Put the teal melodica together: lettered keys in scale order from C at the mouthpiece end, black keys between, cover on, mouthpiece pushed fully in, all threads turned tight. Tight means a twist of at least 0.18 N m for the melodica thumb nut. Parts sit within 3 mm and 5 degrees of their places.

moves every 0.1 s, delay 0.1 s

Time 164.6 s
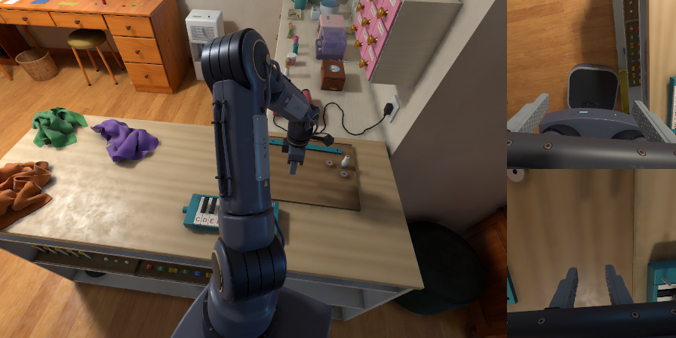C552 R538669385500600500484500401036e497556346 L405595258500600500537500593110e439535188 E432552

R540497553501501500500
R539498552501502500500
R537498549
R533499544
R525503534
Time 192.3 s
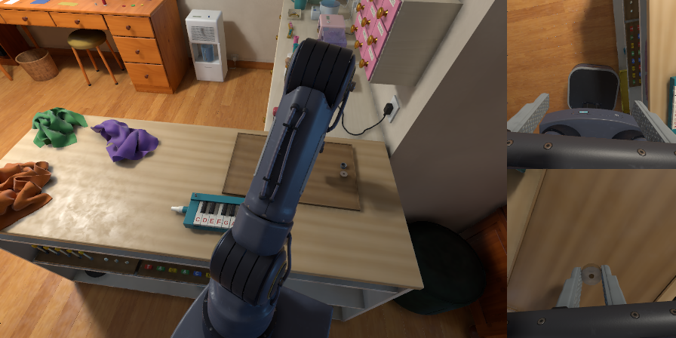C552 R543669391501600501453500588025e527555337 L405595258500600500537500593110e439535188 E432552

R433499477499459500500
R434500477500459500500
R433499476500458501500
R434499476500458501500
R434499477500460500500
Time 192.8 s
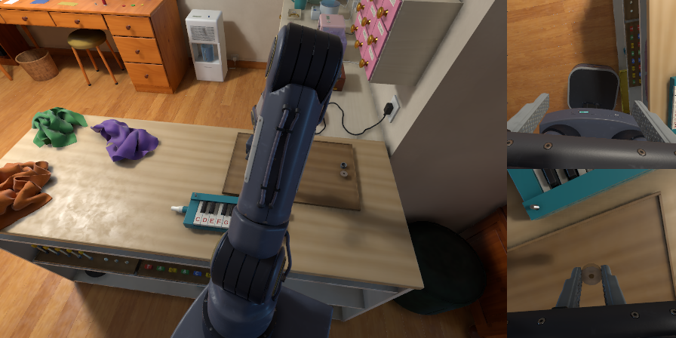C552 R508669379500600500406500533025e519548333 L405595258500600500537500593110e439535188 E432552

R433499477500461500500
R434499477499463500500
R434500477499464501500
R439501478500468501500
R445501480500473501500
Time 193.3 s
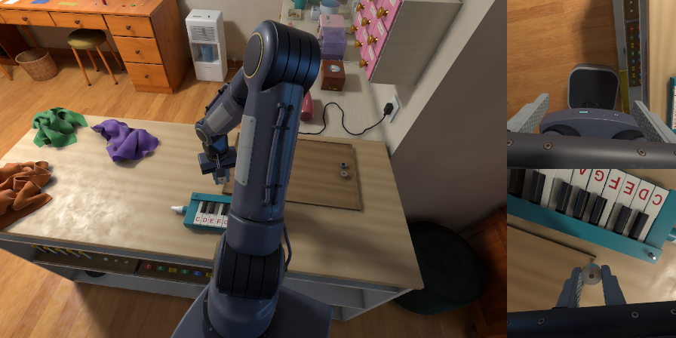C552 R474669368501600500407501464025e512549337 L405595258500600500537500593110e439535188 E432552

R459506485500482500500
R473510490500489500500
R488508495
hold
hold
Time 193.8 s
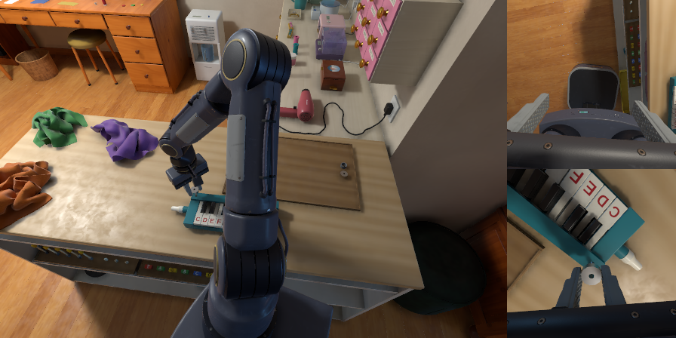C552 R454673361501600500422501438025e504555344 L405595258500600500537500593110e440535188 E432552

R501499498500500500500
hold
R501502499
R502504499
R502504499500500501500
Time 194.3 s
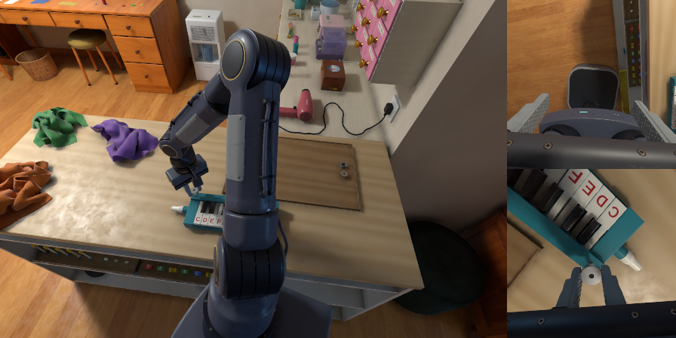C552 R454673361500600500422500438025e503555345 L405595258500600500537500593110e439535188 E432552

R501503499
R501503499
R501504499
hold
hold
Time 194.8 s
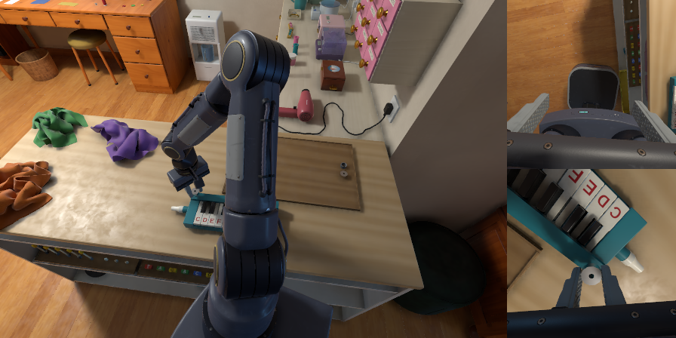C552 R455675361500600500422500438025e503556346 L405595258500600500537500593110e439535188 E432552

R499501499500498500500
R498499499500497500500
R498499499500497500500
R500500500
hold
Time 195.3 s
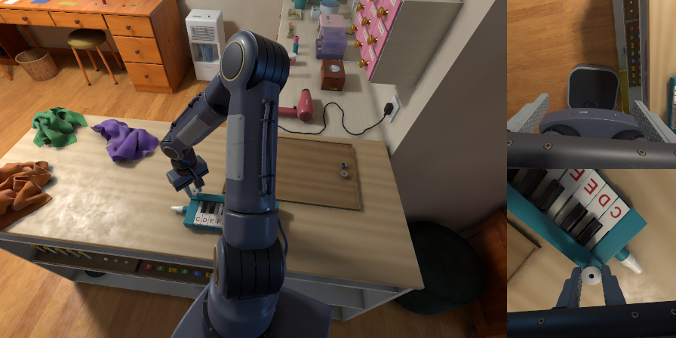C552 R454675361500600500424500435025e503556346 L405595258500600500537500593110e439535188 E432552

R501500499
R501500498
hold
R501499498
R500499498
R499499498
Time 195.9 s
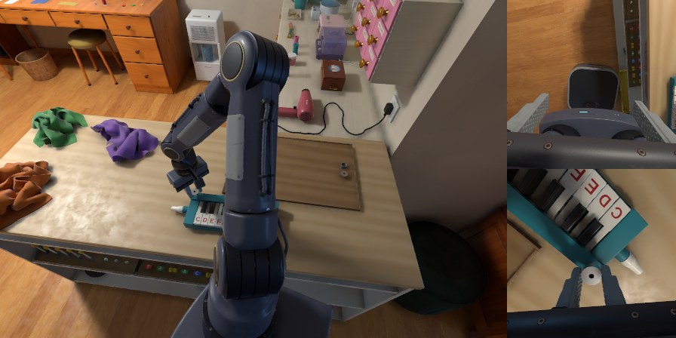C552 R454675361500600500424500435025e503557346 L405595258500600500537500593110e439535188 E432552

hold
R498500499
hold
R499499500
R500499500
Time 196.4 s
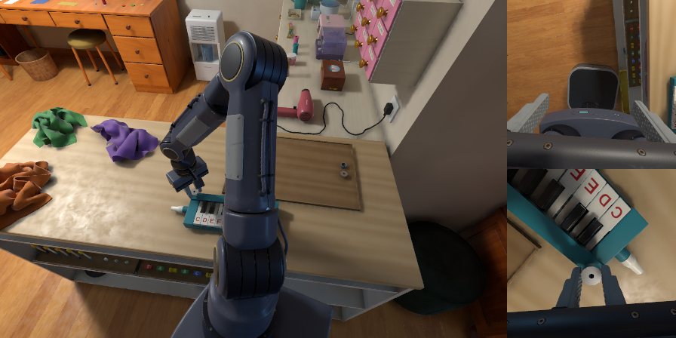C552 R454675361500600500424500435025e503557346 L405595258500600500537500593110e439535188 E432552

R500500499
R500501498
hold
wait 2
R500501498500500500504
R500503498
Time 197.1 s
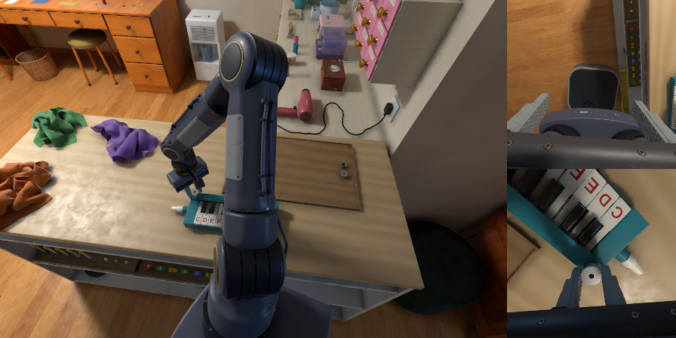C552 R454676361500600500424500435025e503557346 L405595258500600500537500593110e439535188 E432552

R500504499
R500503499499504500500
R500501499500525500500e498501501
R500501499500548500500
R500501499500560500500
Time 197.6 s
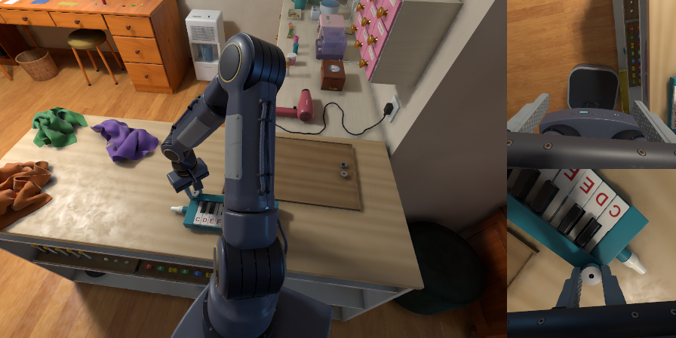C552 R454677361500600500421500439025e502558347 L405595258500600500537500593110e439535188 E432552

R501501499500563500500
R501501499501562500500
R501501499501563500500
R500501499500563500500
R500501498500564500500
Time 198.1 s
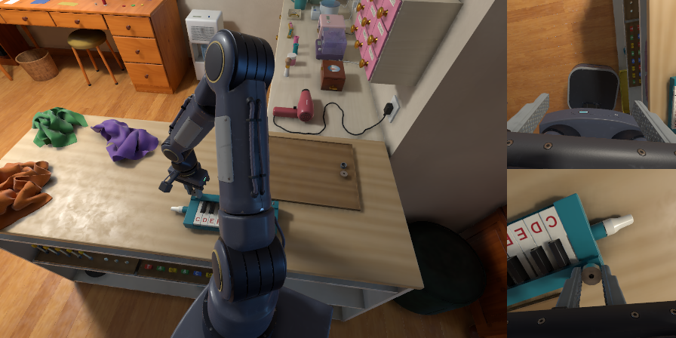C552 R454677361500600500408500539025e496554344 L405595258500600500537500593110e439535188 E432552

R500501498500563500500
R501501499500563500500
R501501499500564500500
R501501499501563500500
R501501498501563500500
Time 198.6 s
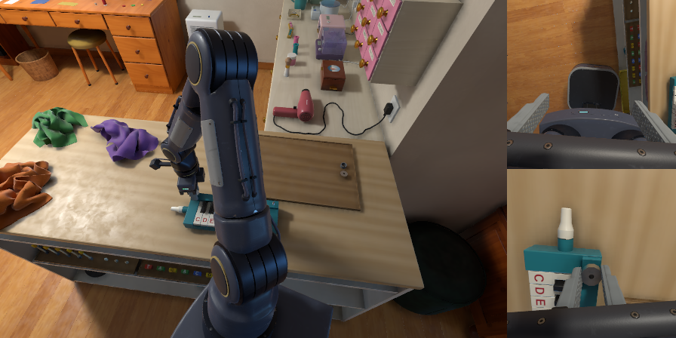C552 R454677361500600500507500600025e490552340 L405595258500600500537500593110e439535188 E432552

R501501498500563500500
R501501498500564500500
R500501498500564500500
R500501498500563500500
R500501498500563500500e486499494
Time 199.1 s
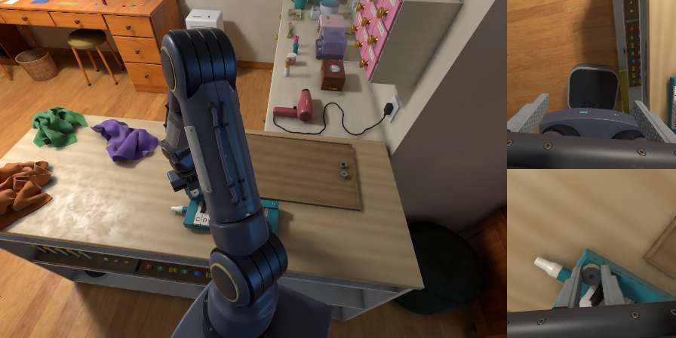C552 R454677361500600501593500537024e482550335 L405595258500600500537500593110e439535188 E432552

R500501498500564500500
R500501498500563500500
R500501498500563500500
R500501499500563500500
R500501499500563500500
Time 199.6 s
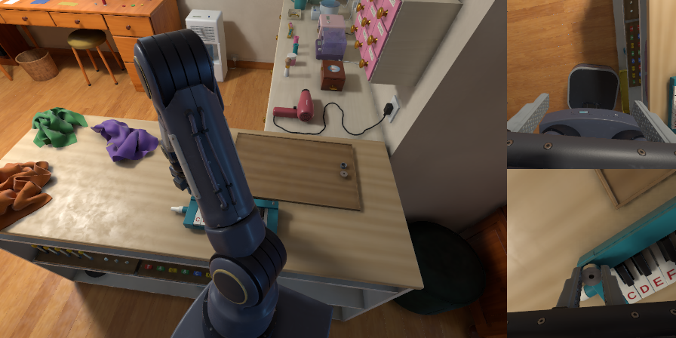C552 R454677361501600500574500433024e474549331 L405595258500600500537500593110e439535188 E432552

R500501499500559500500
R500501499500539500500
hold
hold
hold
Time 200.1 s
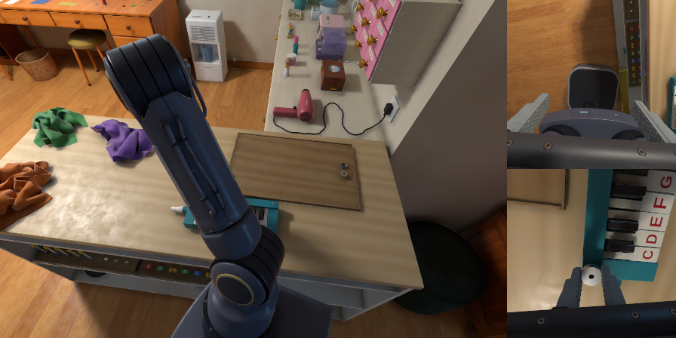C552 R454677361500600500505499400024e467550327 L405595258500600500537500593110e439535188 E432552

R500501499501500500510
R500501499501500500509
hold
hold
R500500499
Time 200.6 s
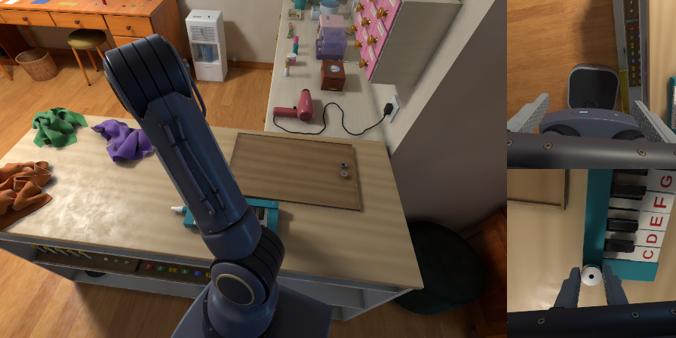C552 R454677361500600500505500400029e467550327 L405595258500600500537500593110e439535188 E432552

hold
R501499499500488500500
R501499499500465500500
R501499500500448500500
R501499499500442500500
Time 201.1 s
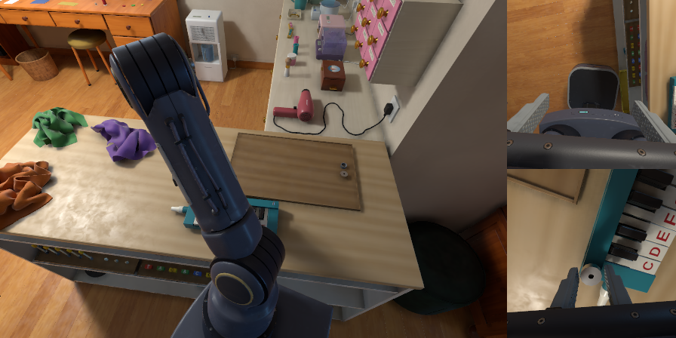C552 R454678361501600500536500407033e469550328 L405595258500600500537500593110e440535188 E432552

R500499499499442500500
R500499499499441500500
R501499500500442500500
R501500499500441500500
R500499499500441500500
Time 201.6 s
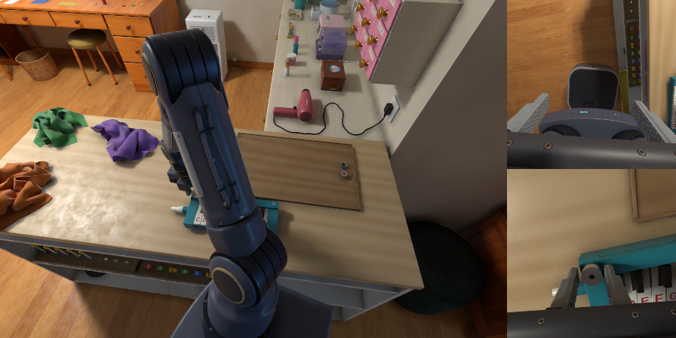C552 R454678361501600500597500475033e477550333 L405595258500600500537500593110e439535188 E432552

R500499499500442500500
R501499499500442500500
R501500499500441500500
R500499499500441500500
R500499499500441500500
